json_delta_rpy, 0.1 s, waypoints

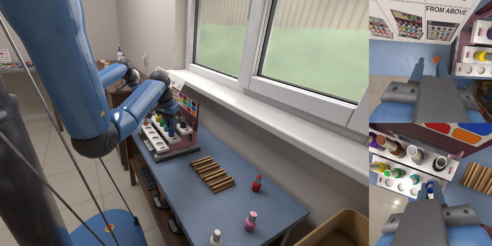R 415 57 142, 29 17 -94, 50 -87 0, 18. L 385 365 133, 34 -3 -94, -11 -99 0, 34. Base. Camera 112 -607 535, 43 78 -46, 88 -47 3

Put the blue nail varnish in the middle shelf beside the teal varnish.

{"right": {"position": {"x": 0.3, "y": 0.3, "z": -3.7}, "rotation": {"roll": -0.1, "pitch": -0.2, "yaw": 0.5}, "grip": 0.37}, "left": {"position": {"x": 0.3, "y": -0.8, "z": 0.1}, "rotation": {"roll": 0.0, "pitch": 0.4, "yaw": -0.2}}, "base": {"forward": 0.5, "left": -0.4, "turn_left": 0.0}}
